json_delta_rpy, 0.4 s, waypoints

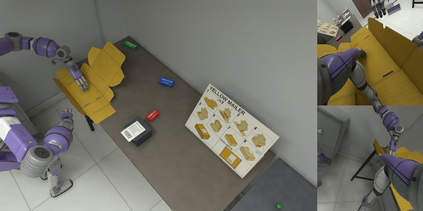R 285 -189 820, 6 16 -99, 36 92 17, 96, tips 15 -36 106, 21 130 107, 4 130 108, -13 131 104. L 489 81 806, 1 9 -100, -2 100 9, 96, tips 15 36 106, 22 -130 107, 5 -131 107, -13 -131 104. Base. Camera 206 -1082 2026, 38 45 -81, 76 -65 0

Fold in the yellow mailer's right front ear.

{"right": {"position": {"x": 35.2, "y": -46.4, "z": 0.6}, "rotation": {"roll": -5.2, "pitch": 2.1, "yaw": -3.4}, "thumb": {"thumb_x": -0.1, "thumb_y": 0.3, "thumb_z": 0.9}, "middle": {"middle_x": -0.1, "middle_y": -0.4, "middle_z": 0.8}, "ring": {"ring_x": 0.1, "ring_y": -0.2, "ring_z": 0.1}}, "left": {"position": {"x": -3.4, "y": 5.3, "z": -9.1}, "rotation": {"roll": 2.9, "pitch": 0.9, "yaw": -0.6}, "thumb": {"thumb_x": -0.3, "thumb_y": 0.1, "thumb_z": 0.8}, "index": {"index_x": 0.0, "index_y": 0.0, "index_z": 0.1}, "middle": {"middle_x": 3.3, "middle_y": 14.9, "middle_z": 7.7}, "ring": {"ring_x": 0.1, "ring_y": 0.0, "ring_z": -0.1}}, "base": {"forward": 0.0, "left": 0.2, "turn_left": 0.0}}
